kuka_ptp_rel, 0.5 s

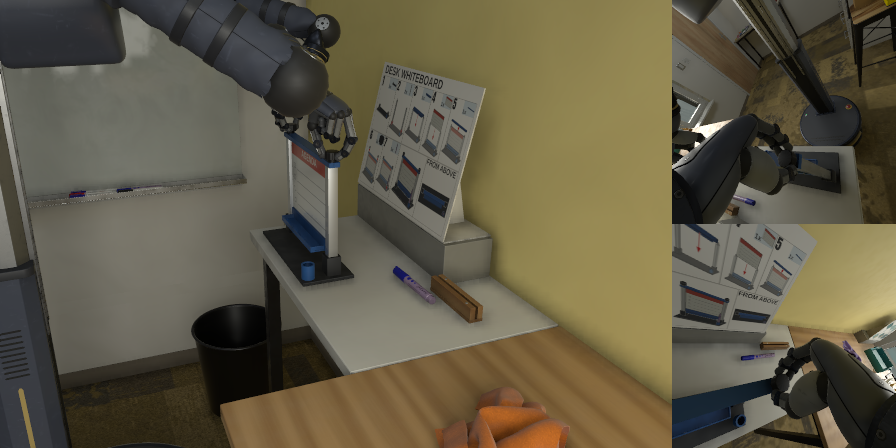R joints 52 23 -78 108 22 -114 113, 478 -92 263, 0 0 -100, 74 -67 0, 19, tips 15 30 124, 25 64 125, 6 64 124, -10 43 56, -22 41 51. L joints 74 32 -93 71 115 -89 -115, 490 165 263, 0 0 -100, 87 49 0, 19, tips 16 -31 124, 24 -64 125, 5 -64 125, -10 -43 56, -22 -42 51. Torso joints 925. Camera 19 -1165 571, 37 85 -36, 92 -40 0

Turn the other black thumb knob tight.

R: PTP_REL {A1 7.04, A2 -1.92, A3 -6.91, A4 -3.77, A5 10.33, A6 -1.45, A7 15.02}
R: GRIP(3.8)
L: PTP_REL {A1 -0.02, A2 -0.05, A3 0.01, A4 -0.20, A5 0.02, A6 -0.06, A7 -0.14}
L: GRIP(3.9)
